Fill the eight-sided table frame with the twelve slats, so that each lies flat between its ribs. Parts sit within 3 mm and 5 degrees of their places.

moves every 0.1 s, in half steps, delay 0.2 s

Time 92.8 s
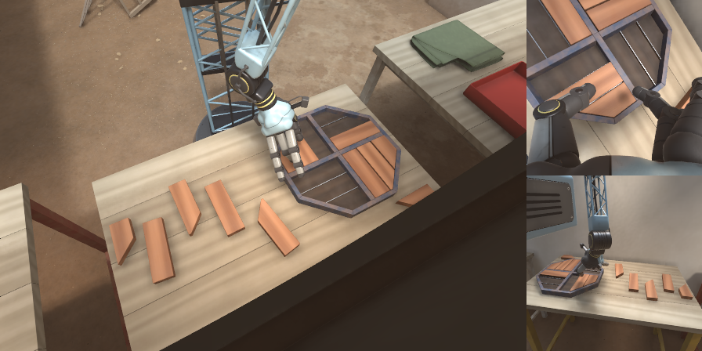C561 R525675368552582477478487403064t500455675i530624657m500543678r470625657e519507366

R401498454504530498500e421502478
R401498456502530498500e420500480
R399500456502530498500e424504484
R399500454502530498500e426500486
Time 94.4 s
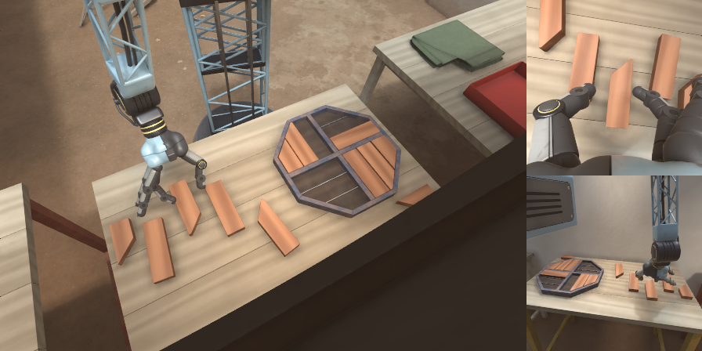C561 R447677332527582450414498449064t500455675i530624657m500543678r470625657e460509359

R496504498
R496502500
hold
hold
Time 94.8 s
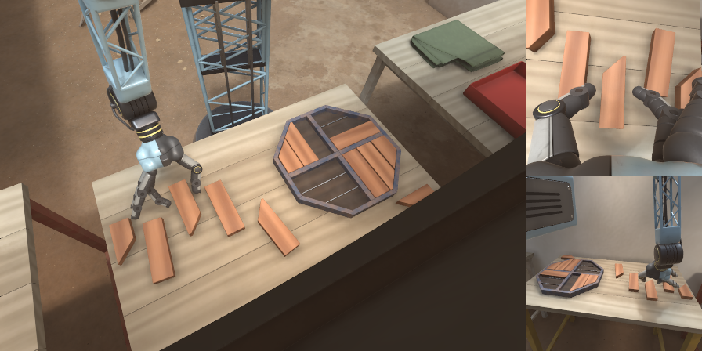C561 R445678331527582449413498451064t500455675i530624657m500543678r470625657e460510359

hold
hold
R500520502
R498540502
R498550502
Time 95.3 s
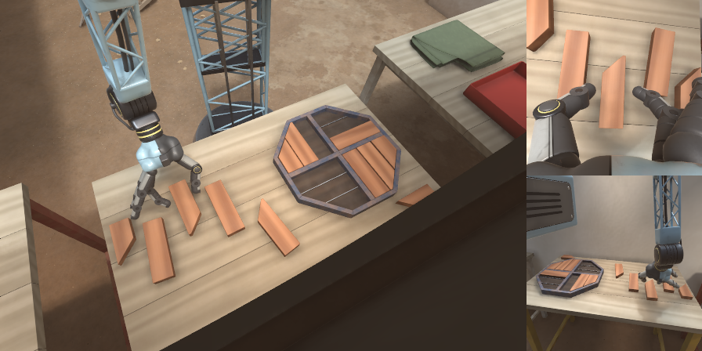C561 R445679331527582449413498451064t500455675i530624657m500543678r470625657e460512359

R498546500
R500538500
R502530502e506534494
R500516500e508520496
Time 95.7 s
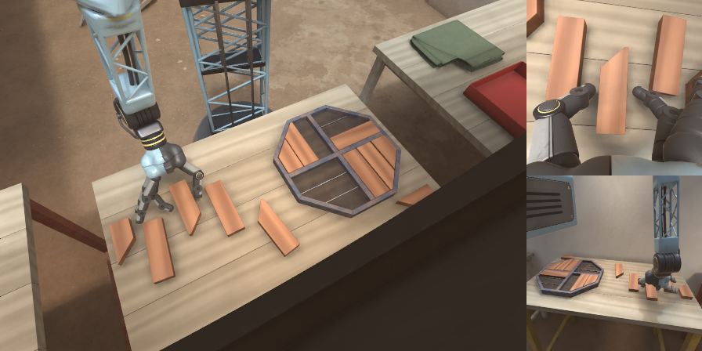C561 R445689332527582449413498450064t500455675i530624657m500543678r470625657e458521357

Re506508498
R500500500
Rt500501501m500499501
Rt500505501m500495501
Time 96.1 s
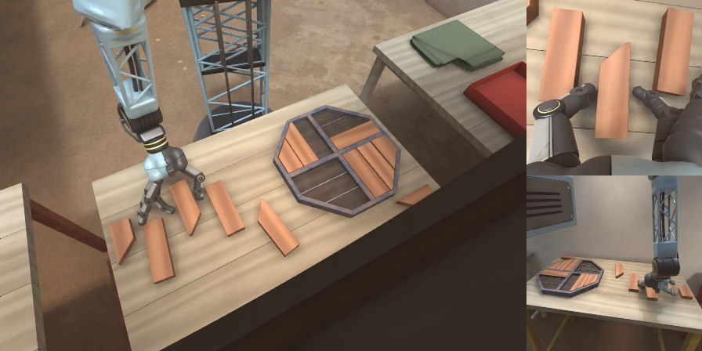C561 R445691332527582449413498450064t500455675i530624657m500543678r470625657e459524356

Rt500508500m500492500
Rt500511500m500489500
Rt500503499m500496499
Rt500510498i500497503m500484496r500497502
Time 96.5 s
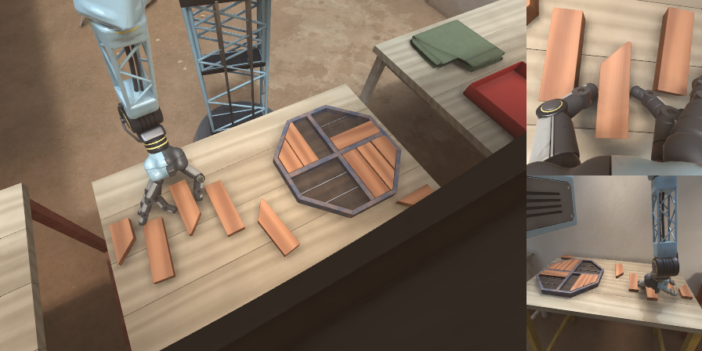C561 R445691332527582449413498451053t500461676i530624657m500537678r470625657e459524356

Rt500519495i500495505m500470490r500494505
Rt500526492i500493506m500461485r500493506
R500496500i500492506m500462486r500492506
R500484500t500527492i500492506m500461486r500492506
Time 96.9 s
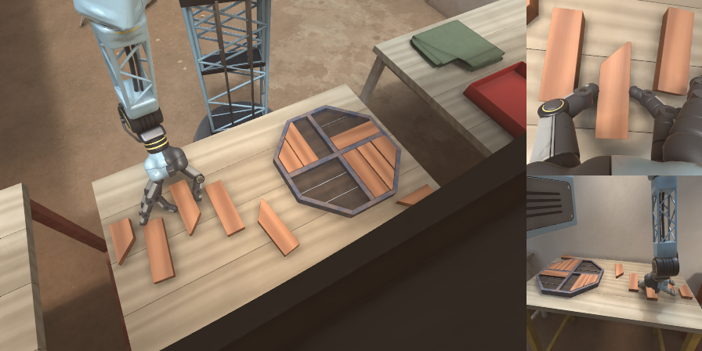C561 R445692332527582449413498451050t500462676i530620661m500535677r470620661e459524356

R500468500i500492506r500492506
R498454500i500492505r500492505
R500446502i500492505r500492505
R500448500i500492505r500492505
